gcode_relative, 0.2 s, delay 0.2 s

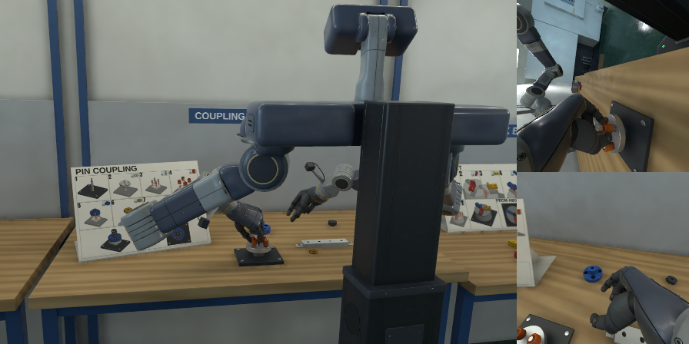R 538 -15 107, 7 59 -80, 99 -11 0, 29, tips 15 16 125, 15 77 126, 6 44 74, -10 41 66, -21 39 59. L 425 142 73, 45 -34 -82, 57 82 -3, 5, tips 15 -32 124, 15 -62 125, 7 -44 67, -10 -42 59, -21 -41 53. Base. Camera -819 458 548, 95 -25 -20, -25 -97 3

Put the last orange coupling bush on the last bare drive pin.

T1 G91 G1 X49.6 Y22.8 Z-8.1 A-0.9 B-0.4 C-13.1 S28.5
T2 G91 G1 X0.1 Y0.3 Z0.9 A0.0 B0.0 C0.0 S13.2
T2 M100 (thumb) -0.5 3.3 0.0
T2 M100 (index) 0.1 -2.8 0.0
T2 M100 (middle) 0.0 0.0 1.2
T2 M100 (ring) 0.1 0.0 1.0
T2 M100 (little) -0.2 0.5 1.5
